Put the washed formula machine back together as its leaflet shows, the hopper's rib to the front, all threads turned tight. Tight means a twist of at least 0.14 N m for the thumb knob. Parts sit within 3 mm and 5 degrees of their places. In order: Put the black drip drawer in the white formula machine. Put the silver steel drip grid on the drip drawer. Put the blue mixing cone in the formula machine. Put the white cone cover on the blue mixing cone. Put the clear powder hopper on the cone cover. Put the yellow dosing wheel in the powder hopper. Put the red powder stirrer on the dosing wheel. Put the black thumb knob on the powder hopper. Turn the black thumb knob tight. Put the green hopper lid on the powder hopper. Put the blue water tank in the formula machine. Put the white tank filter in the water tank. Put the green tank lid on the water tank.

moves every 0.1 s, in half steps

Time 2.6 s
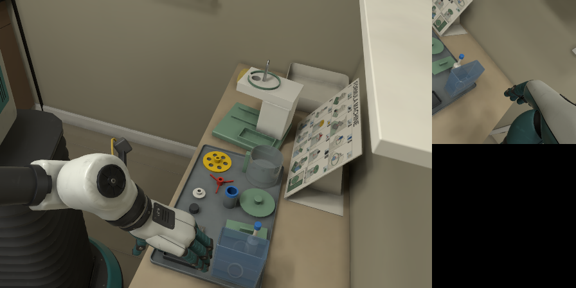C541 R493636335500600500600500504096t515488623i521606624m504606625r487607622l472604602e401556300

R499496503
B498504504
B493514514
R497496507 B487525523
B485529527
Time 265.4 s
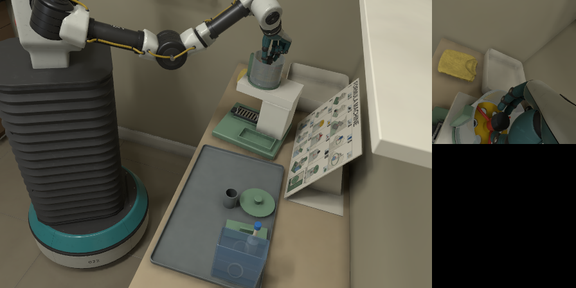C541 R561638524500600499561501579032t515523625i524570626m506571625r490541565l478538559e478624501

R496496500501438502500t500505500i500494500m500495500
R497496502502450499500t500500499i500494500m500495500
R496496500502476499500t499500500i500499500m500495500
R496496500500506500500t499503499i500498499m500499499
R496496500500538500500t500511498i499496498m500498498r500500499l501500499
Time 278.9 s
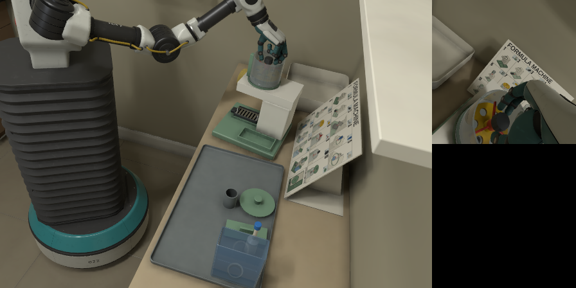C541 R561638524500600499597500477034t515522624i524571626m506571625r490541562l479540557e470630518

R497496499500458500500r500500502
R497498502500434500500r500500502
R497496502500414500500r500500502l500500501
R497496499501406502500r500500502
R497494499501406502500
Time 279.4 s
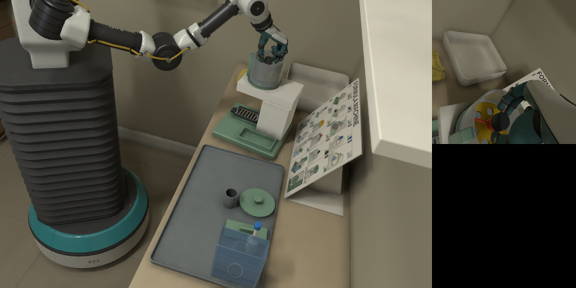C541 R561638524500600499592501539034t515522624i524571626m506571625r490541565l478540559e473631508

R497496502501406502500
R497496502502412499500t500505500i500494500m501495500
R497494502503426501500
R496494500501438502500i500494500m500495500
R497494502500448500500t500499500i500494500m500495500
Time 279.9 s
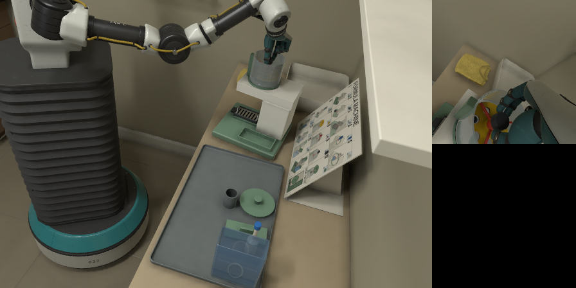C541 R561638524500600499543501590026t515525624i524566626m507566625r490541566l478540559e480617499

R496496500502474499500i500498500m500495500
R496496500502504499500t500504499i499497499m500499499
R494498499500534500500t501512498i499494498m500497498r500500498l501500499
R496498500500556500500t501516496i498492497m499495497r500500497l501500497
R497496502500570500500i499491497m499493497
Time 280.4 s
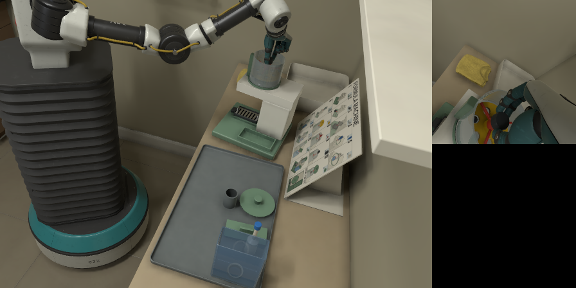C541 R561638524500600500551500586023t514527624i524564626m506565625r490541564l479540558e479621499

R497496502500576500500t502514496i498491497r500500497
R497496502499580498500t502515496i498490497m500492497r500500497l500500498
R497496502499580498500t503515496l500501498
R498496501500580500500r500500497l501501498
R498496501498580501500l500501498
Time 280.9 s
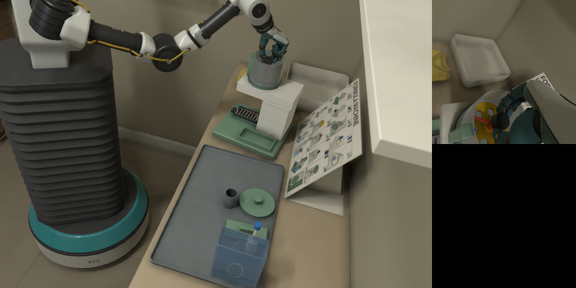C541 R561638524500600500595500531022t514527624i524564625m506564625r490540560l479540554e473632509

R498496501498580501500r500501497l500501498
R497496502497580499500
R497494502497580499500m500493498l500501498
R498494501499580498500r499501498
R498496501500580500500
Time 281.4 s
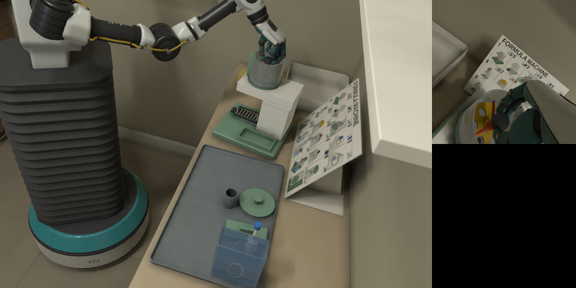C541 R561638524500600500591500459022t513527624i524564625m506565625r490542557l478542551e470628519

R497496499500580500500t504514496i499492497m500493497
R497494499497556499500t503506499i499497499m500497499r500500501
R497496502500474500500t503500500i500501500m499500500
Rt503498500i500504500m500503500
Rt503496500i500505500m500504500
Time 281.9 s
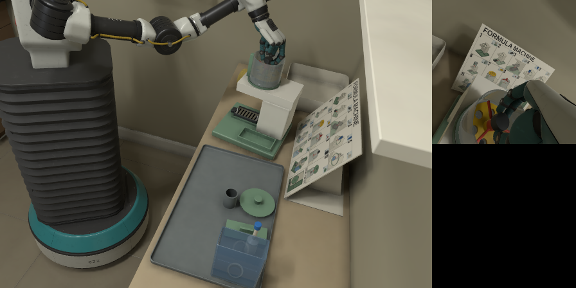C541 R561638524500600500583500444026t512525624i524566625m506566625r490542557l478542551e471624521

Rt501496500m500505500
Rt501498500i500504500r500499501l500499501
Rm500502500r500500503l500500503
R496496500500496500500t501500500r500499504l500499504
R496496500500478500500l501497504
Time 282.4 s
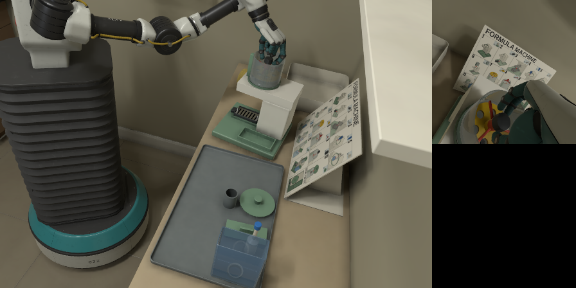C541 R562638524500600500584500445034t514522624i524571625m506571625r490541560l478541554e471624521

R497498499500448500500r500498504l501498504
R497498499500424500500t501500500l501499504
R496496500502414499500r500499503
R497496502502412499500r500500502
R497496502500412500500l500500501
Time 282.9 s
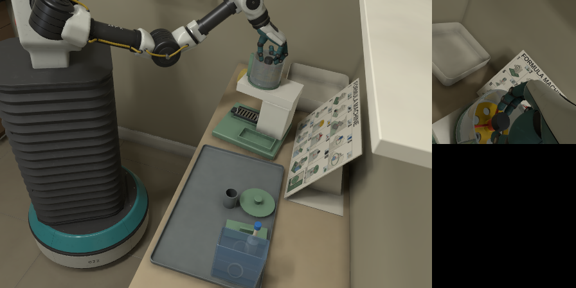C541 R561638524499600500600501506034t515522624i524571625m506571625r490539565l479539559e471632513

R497494502500428500500r500501501
R497494502502462499500r500501501
R497496502502488499500
hold
hold
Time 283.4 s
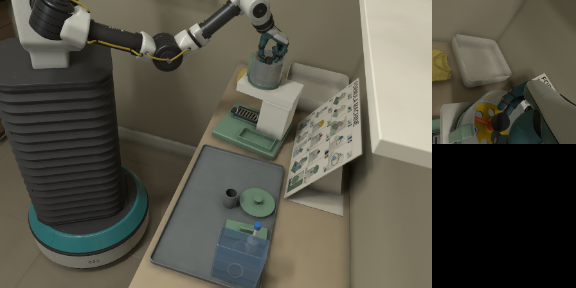C541 R561638524500600500592500539034t515522624i524571625m506571625r490540566l479539560e473632508

Rt500504500i500496500m500495500
hold
R497496499i500496500m500495500
Rt500500501i500496500m500495500
Rt500498500i500496500m500498500
Ri500496500m500500499
Rt501508498i499497499m500495498
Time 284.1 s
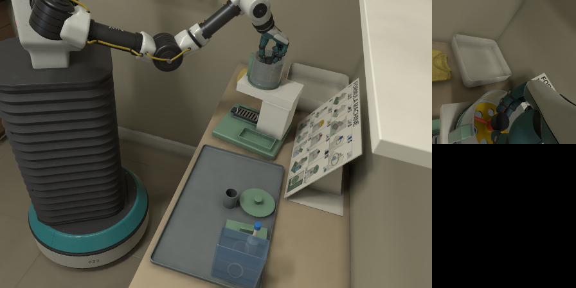C541 R562638524500600500592500539027t515523624i524565626m506566625r490540566l479539560e473632508

Rt502518496i498493498m500491497r500500497l500500497
Rt502520495i498492497m499490496l501500497
Rt501517496m499491497r500500497
R497496502500506500500r500500497l501501498
R497496502500514500500l501500498
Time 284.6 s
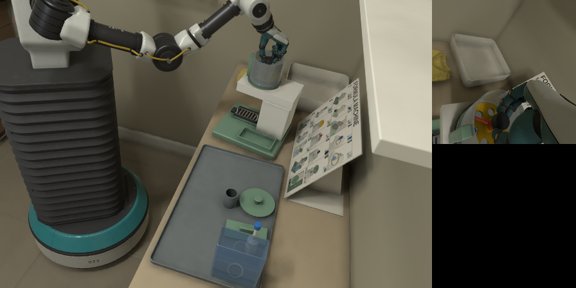C541 R561638524500600500593500536023t515527624i523564625m506565625r490540562l479540556e473632508

R497496502500522500500r500500497l500500498
R498496501500526500500m500490496r500500497l500500498
R498496501499526498500t503518495i499491498m500489496l500500498
R497496499499526498500t504521494m500488495r500501497l500501498
R497496499500526500500t505524492i499490497m500487494l500501498
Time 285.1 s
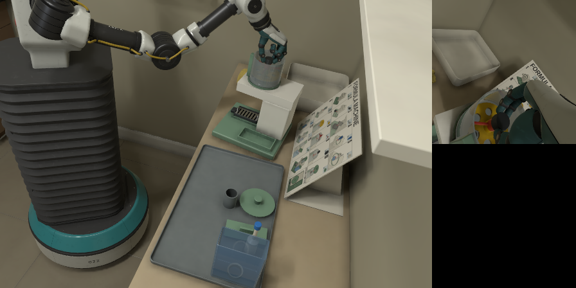C541 R561638524500600500599500514022t512527624i524563625m506565625r490541558l479540553e472633512

R497496499500526500500
R497496499500524500500t507523492r499501499l500501499
R497496499498518501500t508523493m499486494
R497494499498512501500
R497494499500508500500t510523493i497491497m498486494r500502499
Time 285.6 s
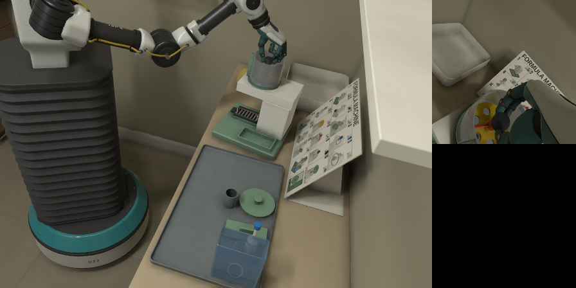C541 R561638524500600500600500498021t510528624i525562625m507565625r490542556l478541551e471632514

R497496499499508498500
R497496499499510498500t511523492
R497494499500510500500
R497494499500510500500
R498496501500498500500t512523492
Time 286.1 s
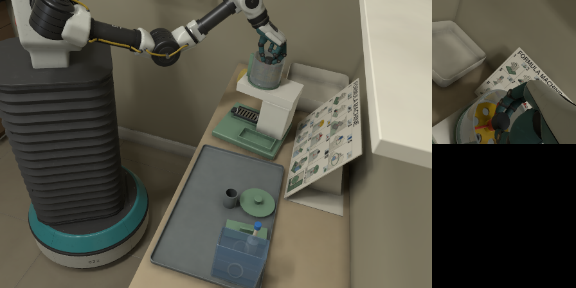C541 R561638524500600500600500492021t511528623i524563625m506564625r490543556l478541551e471632515

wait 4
Rt509517496i498493498m500491497
Rt503505499i499498499m500497499
Rt500499500i500501500m500501500
Rt500497500i500504500m500503500
Rt501496500i500506500m500506500
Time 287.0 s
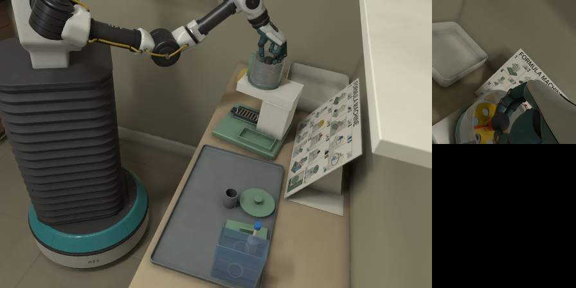C541 R562638524500600500600500494025t511525624i524565625m506566625r490543556l478541551e471632515

Rt503495500i500508500m500507500r500499502l500499504
Rr500498506l500499503
Rt502499500i499503500r500499504l501498506
R497494502r500499506l501499504
R497478502m501500500r500499505l500500503
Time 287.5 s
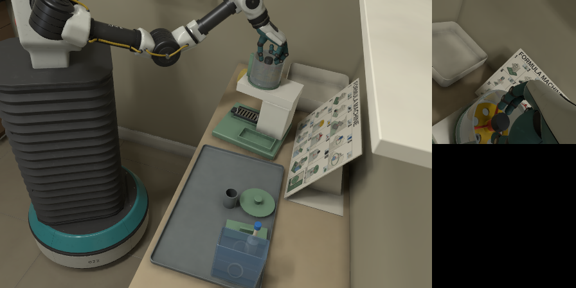C541 R562638524500600500600500494037t514521624i524572625m506572625r490541561l479539557e471632515

R496462500r500498503l500500502
R493454493r500500502
R491456478t501499500i500501500m500501500r500500501
R484460451l501500501
R477472425499500498500
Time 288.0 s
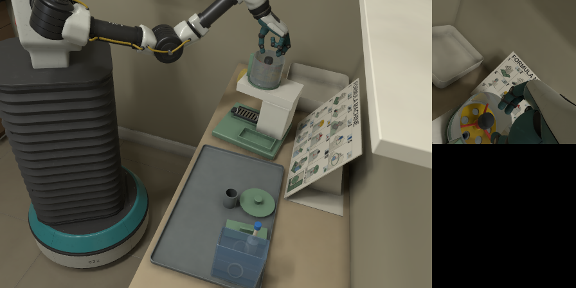C541 R560628519500600500600500494038t515521624i523573625m506573625r490540566l479539559e473628513

R472490406499502498500m500501500
R473508397500504500500
R476526397501506502500
R479540402500506500500
R482552407500506500500
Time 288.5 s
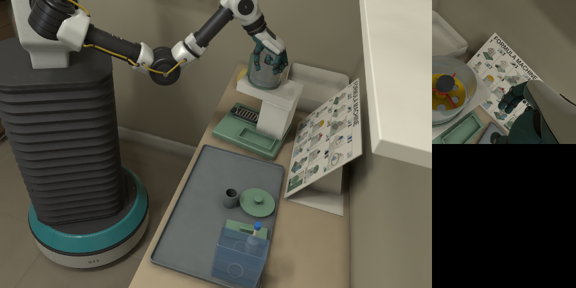C541 R554632493501600501600499490038t515520624i523573625m506574625r490540566l479539559e473639495

R484558411500508500500
R489564415500508500500
R492568415500508500500
R494570419500508500500
R495572420500508500500
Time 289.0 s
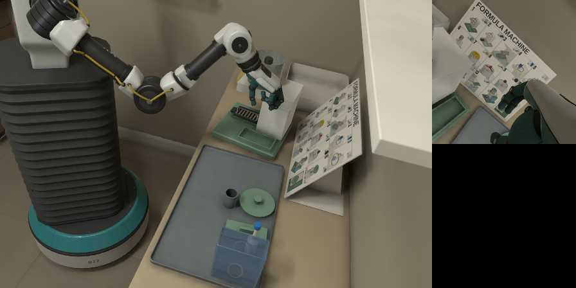C541 R552650470501600501599499484038t515520624i523573625m506574625r490540566l479539559e465651473

R497574419500508500500
R498574421500510500500
R500574420500510500500
R501572422499508498500
R502572421497508499500
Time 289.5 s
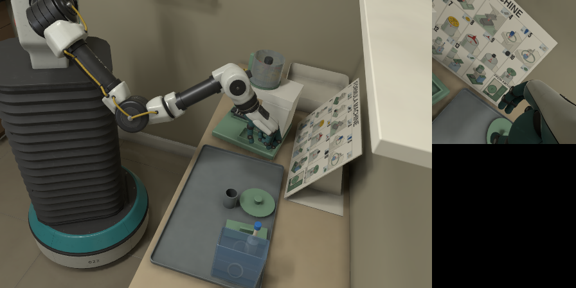C541 R552671448500600501597500476038t515520624i523573625m506574625r490540566l479539559e455656456

R502570421497508499500
R503566425499506498500
R503560430499504498500
R502554440
R502542454
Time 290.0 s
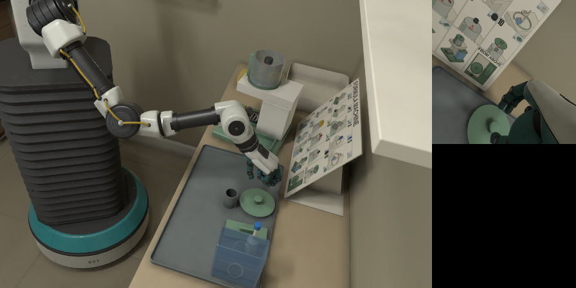C541 R554689428500600500596500472038t515520624i523573625m506574625r490540566l479539559e452655448

R501532471
R499522484
R499510494
hold
hold
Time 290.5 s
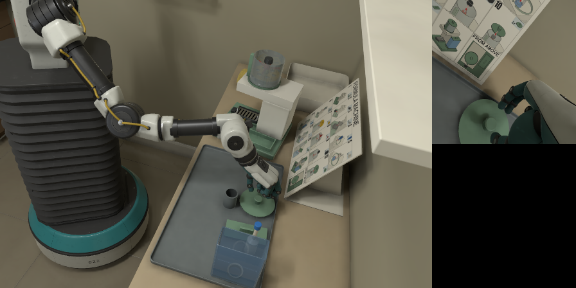C541 R554695424501600500596499472038t515520624i523573625m506574625r490540566l479539559e452654448

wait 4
R499494503
hold
hold
R497498502m500499500
R497510502t500502500
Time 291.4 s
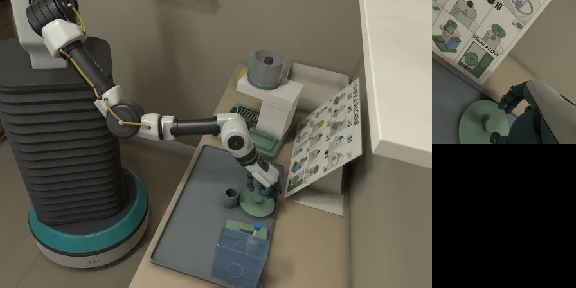C541 R555695424501600500596499472038t515520624i523573625m506574625r490540566l479539559e452654448

R498522501t500506499i500498500m500497499r500500499l500500499
R498530501t500501500i500500501m500499500r500500501l500499500
R498530501t500505500i500497500m500497500r500500499l500500499
R498526501t500499501i501500500m500500501r500500501l500500501
R498518501t501505499i500497499m500497499r500500499l500500499
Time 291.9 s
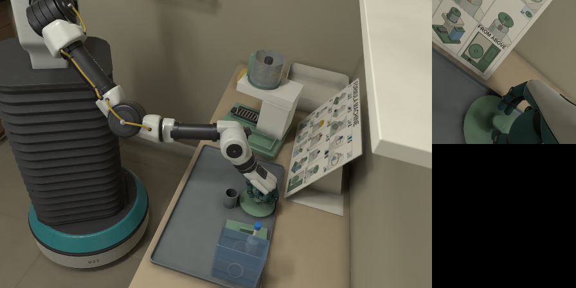C541 R555703424500600500596499472031t515525624i524571625m506571625r490540565l479539559e453655450

R497508502t500501500i500499500m500499500r500500501l500500501
Rt500498500
hold
Rt500502500i500496500m500495500
Rt500503500
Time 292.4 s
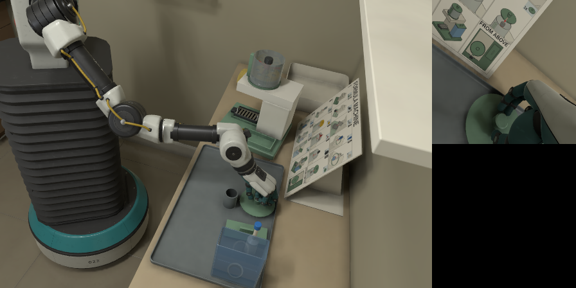C541 R555704424501600500596499472030t515524624i524570625m506569625r490540566l478539560e453656451

Ri500496500m500495500
Rt500502500i500496500m500495500
Rt500502500i500496500m500495500
Rt500503501i500496500m500495500
Rt500498501i500496501m500501500
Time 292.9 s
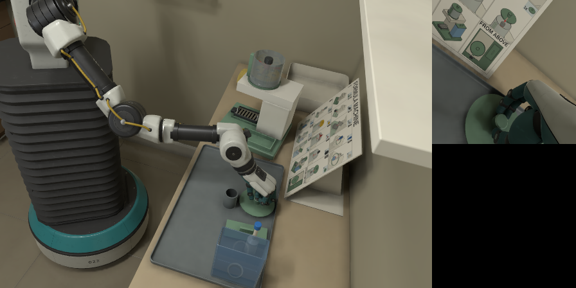C541 R555704424501600500596499472021t515527624i524563625m506562626r490540566l478539560e453656451

Rt500498500i500496500
Rt500505499i500499499m500497499
Rt501512497i499498498m500494498r500500498l500500498
Ri499499499r500500497l501500497
Ri499496499m499495498r500500497
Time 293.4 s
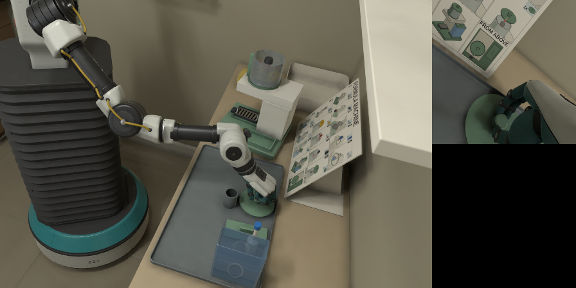C541 R555704424501600500596499472019t515528624i524562625m507562625r490540565l479539558e453656451

Rt500510498m499494498r500500497l501501497
Rr500500497
Ri499495499r500500497l500500498
R498492501t500511498m500494498r500500497l500500498
R499478503t500511497l500500498
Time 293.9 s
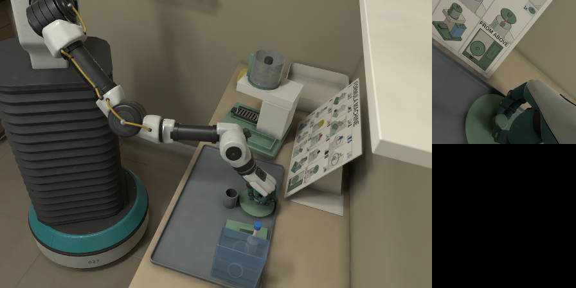C541 R555704424501600500596499472018t515528624i523562625m506561625r490540560l479540554e453655451

R503460508t501512497r500501497l500501498
R512440523501498502500m500493497l500501498
R522426538502496503500i499494498l500501498
R529412550505490504500t500513496r499501499
R529406555508486505500l500501499
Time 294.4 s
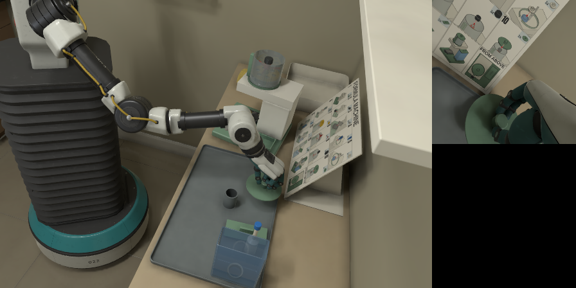C541 R559689431499600501597502475018t515529624i523562625m506561625r490541557l478541551e458651453

R526402557510482505500t500514496m500492497r500501499
R523402559511480507500i499494498r500501499
R519402561511480507500
R516404563511480507500r500501499
R511402566510480505500
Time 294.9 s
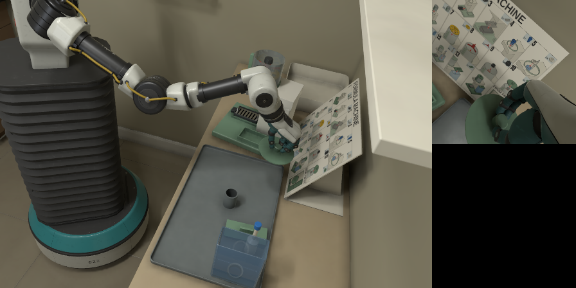C541 R566665447492599510599509492018t515529624i523562625m506561625r490542556l478542551e471637461

R509404567509480504500
R504406571507482500500
R501410573506482499500
R495412579502482496500
R492416582500484496500
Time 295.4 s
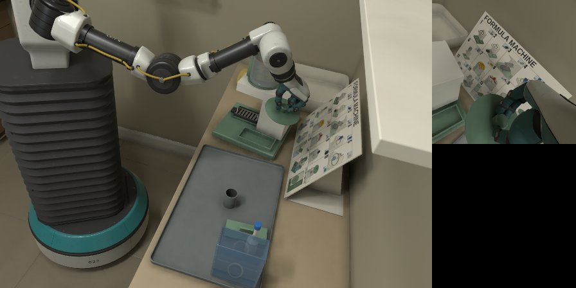C541 R567641465489598514599509510018t515529624i523562625m506561625r490543556l478542551e478626470

R488422590496484493500
R485430594495484492500
R481440599492484491500
R479450603490486492500
R480464607489486490500
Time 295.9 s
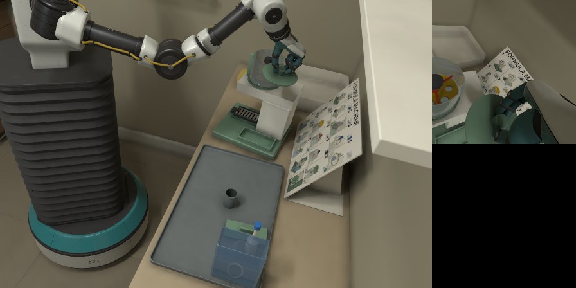C541 R564625490495600507597503523018t515529624i523562625m506561625r490543556l478542551e480623486

R482476610490488492500
R483492609491492494500
R488504602494496494500
R493516587495498496500
R496516569
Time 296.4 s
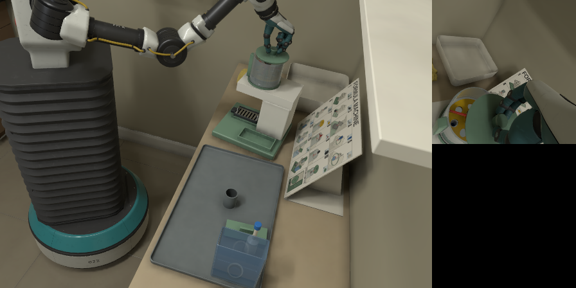C541 R561624516501600500596499530018t515529624i523562625m506561625r490543556l478542551e477625505

R498514550
R500512533
R499506517
hold
hold
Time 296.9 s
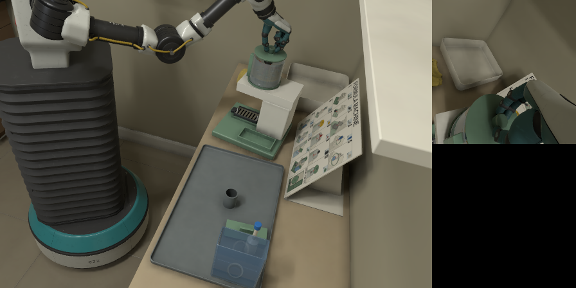C541 R562628524501600500595499530018t515529624i523562625m506561625r490543556l478542551e475626510

R497496502499500498500
hold
hold
hold
R496496500
R494498499499500498500
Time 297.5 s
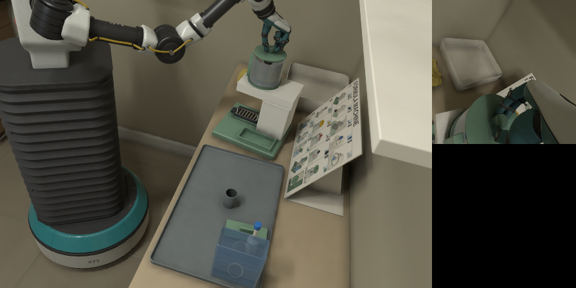C541 R562628524502600499595499530018t515529624i523562625m506561625r490543556l478542551e475626510

R494498499498500497500
R496498500
R497498502
R497500502
R497502502
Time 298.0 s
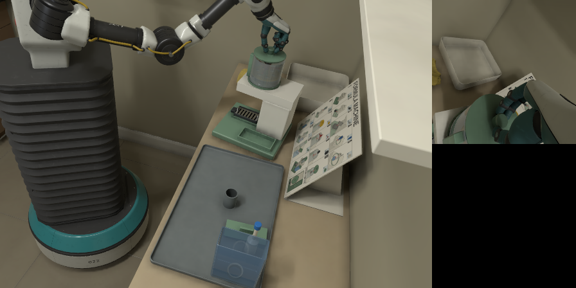C541 R561628524503600498595498530018t515529624i523562625m506561625r490543556l478542551e474627511

R497504502
R497504502
R498506501
R498506501
R496506500
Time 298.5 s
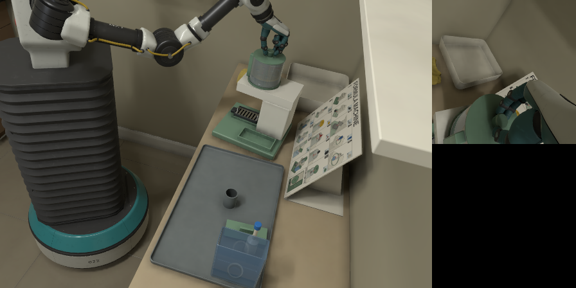C541 R561631524503600498595498530018t515529624i523562625m506561626r490543556l478542551e474629510

hold
R497498502
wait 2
Rt500507498i500497499m500496498
Rt501500500i500500501m500499500
Rt500498500i500502500m500502500
Rt500496500i500504500m500504500
Rt500494500i500507500m500509500r500499502l500499501
Rt500496500i500506500m500508500r500497503l501497503
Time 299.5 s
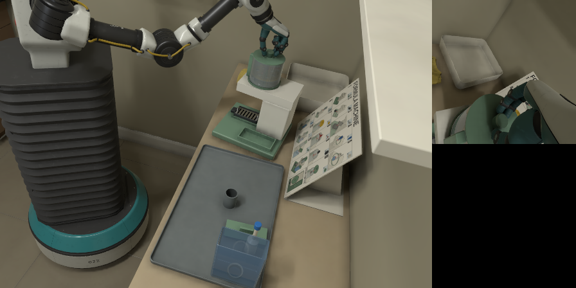C541 R561631524503600498595498530027t515524624i524566626m507566626r490542556l478542551e473629510

Rt500499500m500504500r500498506l500499504
Rt500501500r500499504l500499503
R498486501r500500503l500501504
R498470501r500500502l501499504
R497458495r500500502l501499504
